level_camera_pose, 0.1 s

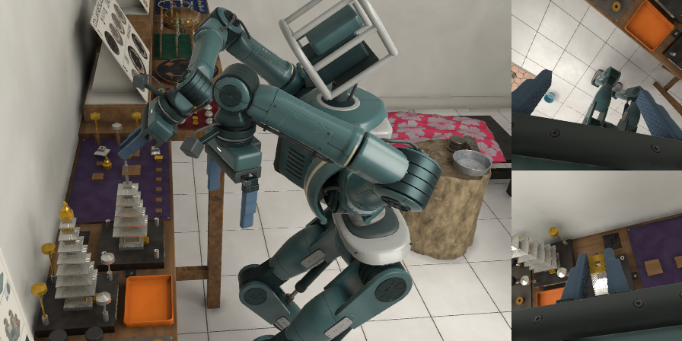R -240 655 1056, -71 70 -9, -12 0 99, 21. L -11 586 795, -2 100 -3, -50 2 87, 110. Base. Camera 923, 3 55 84, 100 -6 0
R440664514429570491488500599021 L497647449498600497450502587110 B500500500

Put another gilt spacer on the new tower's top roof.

R440664513429570491487500599000 L497646449
